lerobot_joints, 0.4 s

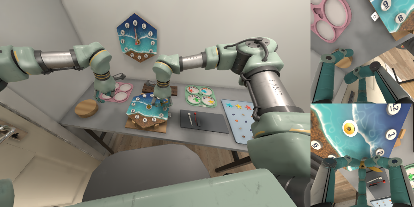R joints 101 27 -108 105 -110 89 -59, 477 -105 97, 0 0 -100, 32 -95 0, 12, tips 0 -14 132, 13 7 132, -12 7 132. L joints 105 31 -105 102 -122 106 -85, 520 177 151, 10 17 -98, -49 -85 -19, 46, tips 0 -28 102, 28 -16 147, -28 -16 147. Torso joints 374. Base. Camera 104 -11 555, 64 -10 -76, -15 -99 0
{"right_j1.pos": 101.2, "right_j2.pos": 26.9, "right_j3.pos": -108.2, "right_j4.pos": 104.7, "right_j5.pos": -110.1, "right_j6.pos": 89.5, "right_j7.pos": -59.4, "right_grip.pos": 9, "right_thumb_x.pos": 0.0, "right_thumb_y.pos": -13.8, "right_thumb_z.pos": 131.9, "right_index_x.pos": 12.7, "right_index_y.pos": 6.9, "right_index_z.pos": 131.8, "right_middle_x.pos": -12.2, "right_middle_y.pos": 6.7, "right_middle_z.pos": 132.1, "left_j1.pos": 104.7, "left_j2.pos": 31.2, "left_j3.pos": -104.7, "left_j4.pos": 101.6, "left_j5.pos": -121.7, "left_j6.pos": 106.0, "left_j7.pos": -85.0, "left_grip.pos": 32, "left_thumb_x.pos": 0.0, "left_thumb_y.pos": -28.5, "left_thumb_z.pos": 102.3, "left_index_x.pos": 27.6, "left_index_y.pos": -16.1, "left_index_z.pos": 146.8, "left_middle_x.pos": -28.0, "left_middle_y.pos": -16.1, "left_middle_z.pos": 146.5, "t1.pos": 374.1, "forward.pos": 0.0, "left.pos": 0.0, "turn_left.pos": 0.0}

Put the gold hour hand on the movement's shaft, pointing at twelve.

{"right_j1.pos": 101.9, "right_j2.pos": 16.3, "right_j3.pos": -110.3, "right_j4.pos": 93.9, "right_j5.pos": -104.7, "right_j6.pos": 86.1, "right_j7.pos": -105.0, "right_grip.pos": 0, "right_thumb_x.pos": 0.0, "right_thumb_y.pos": -11.0, "right_thumb_z.pos": 130.0, "right_index_x.pos": 8.2, "right_index_y.pos": 4.6, "right_index_z.pos": 129.1, "right_middle_x.pos": -7.0, "right_middle_y.pos": 4.3, "right_middle_z.pos": 129.2, "left_j1.pos": 104.7, "left_j2.pos": 31.3, "left_j3.pos": -104.7, "left_j4.pos": 101.6, "left_j5.pos": -121.7, "left_j6.pos": 106.0, "left_j7.pos": -84.9, "left_grip.pos": 32, "left_thumb_x.pos": 0.0, "left_thumb_y.pos": -28.3, "left_thumb_z.pos": 101.8, "left_index_x.pos": 27.5, "left_index_y.pos": -16.5, "left_index_z.pos": 146.7, "left_middle_x.pos": -27.9, "left_middle_y.pos": -16.9, "left_middle_z.pos": 146.8, "t1.pos": 374.1, "forward.pos": 0.0, "left.pos": -0.1, "turn_left.pos": 0.0}
